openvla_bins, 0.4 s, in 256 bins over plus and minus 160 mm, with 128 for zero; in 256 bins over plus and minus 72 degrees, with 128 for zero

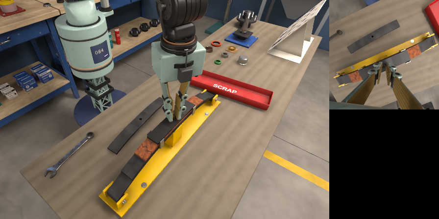R 30 11 682, -2 71 71, 94 -24 26, 16. Camera 645, 2 -71 -71

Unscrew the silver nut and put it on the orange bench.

127 128 128 129 84 84 0
